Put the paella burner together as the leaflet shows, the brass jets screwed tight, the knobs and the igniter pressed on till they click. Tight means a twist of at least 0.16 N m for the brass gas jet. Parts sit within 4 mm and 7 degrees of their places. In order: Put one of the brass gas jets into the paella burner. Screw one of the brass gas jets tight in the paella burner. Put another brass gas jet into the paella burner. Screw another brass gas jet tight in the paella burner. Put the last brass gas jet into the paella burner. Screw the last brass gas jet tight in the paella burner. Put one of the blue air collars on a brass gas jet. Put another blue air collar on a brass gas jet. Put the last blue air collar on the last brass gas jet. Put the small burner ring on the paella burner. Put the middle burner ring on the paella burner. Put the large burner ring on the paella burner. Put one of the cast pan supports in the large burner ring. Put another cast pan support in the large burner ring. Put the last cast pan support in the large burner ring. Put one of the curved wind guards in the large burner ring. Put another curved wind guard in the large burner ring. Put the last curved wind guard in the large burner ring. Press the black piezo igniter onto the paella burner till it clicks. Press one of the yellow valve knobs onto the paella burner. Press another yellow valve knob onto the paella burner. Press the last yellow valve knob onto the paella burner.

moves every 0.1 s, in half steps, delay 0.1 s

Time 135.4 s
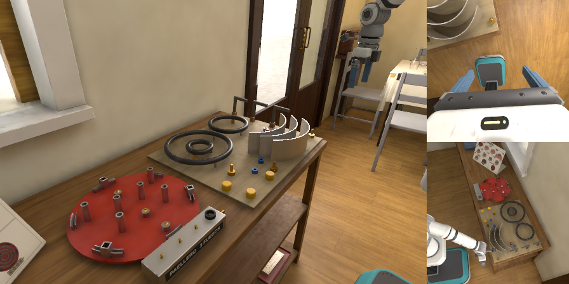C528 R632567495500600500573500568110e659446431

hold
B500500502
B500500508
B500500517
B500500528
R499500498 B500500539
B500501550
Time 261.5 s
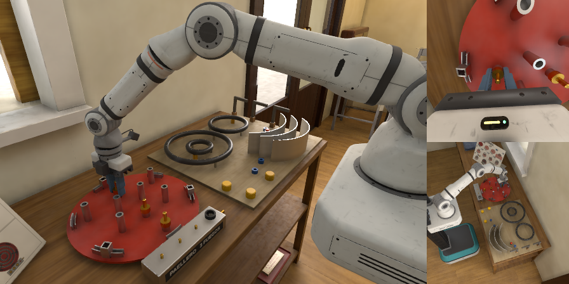C528 R427626411499600500586501449025e500512390

hold
R501500502500540500500
R501500502500580500500
R501500502500600500500
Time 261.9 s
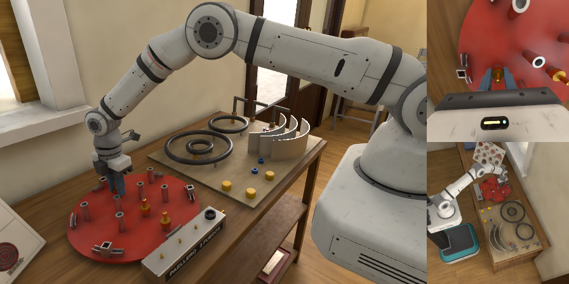C528 R427626411499600500581501441025e500512390

R500500500500598500500
R497500499500588500500
R498500501500572500500
R500500500500544500500
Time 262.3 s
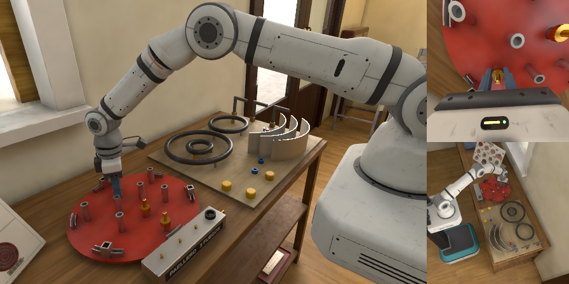C528 R428626411500600500527500404025e500513391

R500500500500518500500
hold
hold
R500500500500502500516
hold
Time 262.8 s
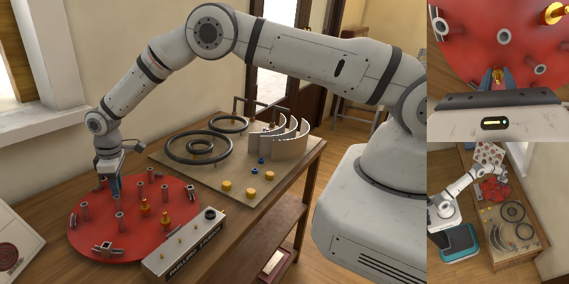C528 R427626411500600500508500400024e500513391

hold
hold
hold
hold
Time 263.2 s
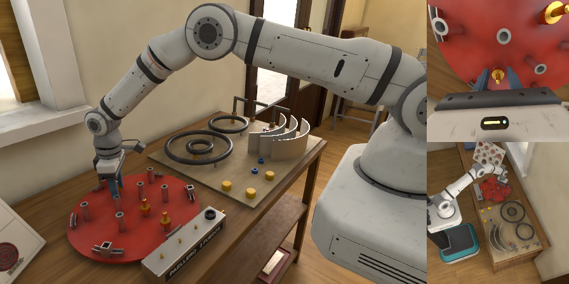C528 R427626411500600500507500400040e500513391

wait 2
R500476500
R501452502
R504436503
R512440503500500500497
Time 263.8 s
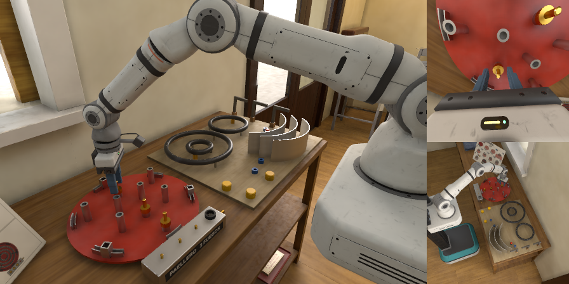C528 R427620411499600500507500400040e501509390

R529458508
R552478515
R584492526
R608496534
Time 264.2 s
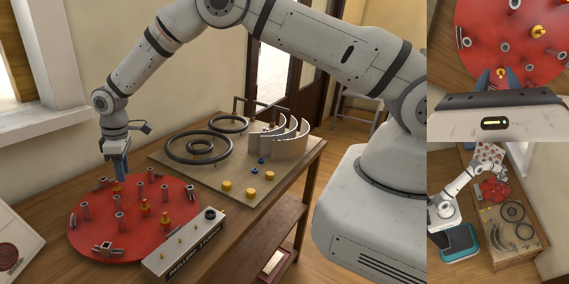C528 R435613414499600500507500400037e505499391

R627498541
R631498541500498500500
R633500540
R634500542
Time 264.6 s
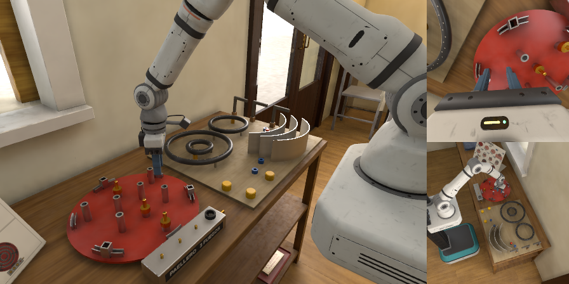C528 R461612422499600500508500400037e515484397

R632500543
R632500543
R632500543499498498500
R632498543
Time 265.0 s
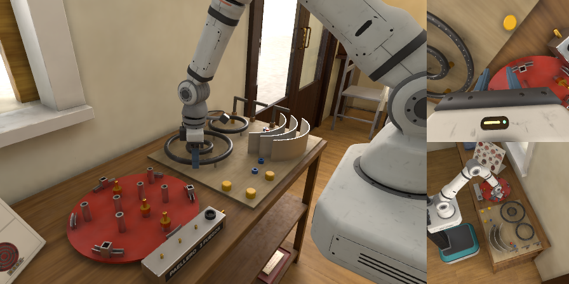C528 R488613431499600500508500400037e527475405

R631498541
R631500541
R628500540501498497500
R621502539
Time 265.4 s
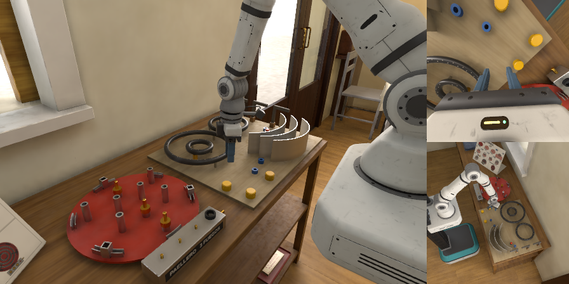C528 R515613440499600500509500400037e540469414

R597510531
R569518522
R537530513
R517536507
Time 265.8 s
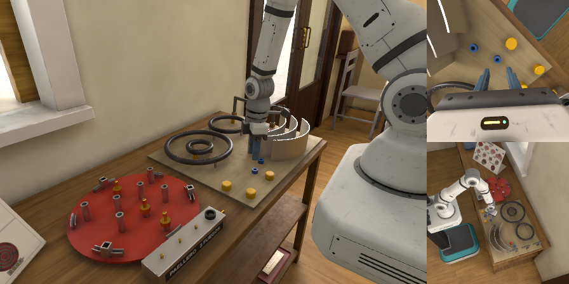C528 R534615446499600500510500400037e551468422

R505526502
R503510501
hold
hold
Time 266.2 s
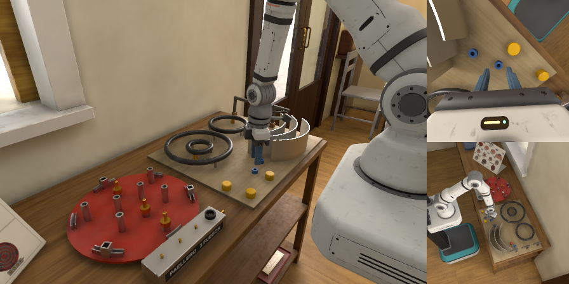C528 R535620447500600500510500400037e550472426

hold
R499524498
R498546496
R496554497
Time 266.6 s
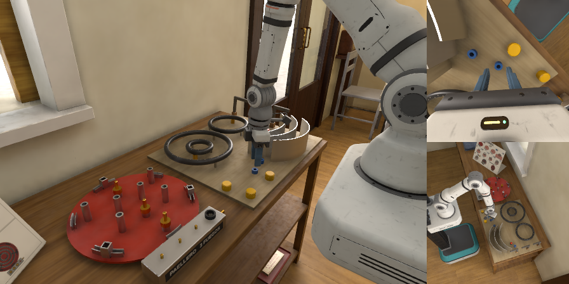C528 R535623446500600500510500400037e549473427

R497544499
R501526497
R502510499
hold
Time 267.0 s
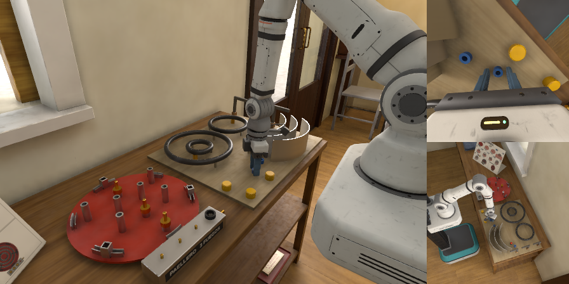C528 R535630446500600500510500400037e545480431

hold
R500500500500500500463
hold
hold
hold
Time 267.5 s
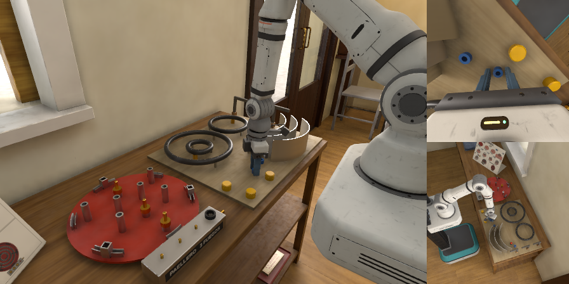C528 R535630446500600500510500400028e545481431

hold
hold
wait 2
R497480499
R495462494500498500500
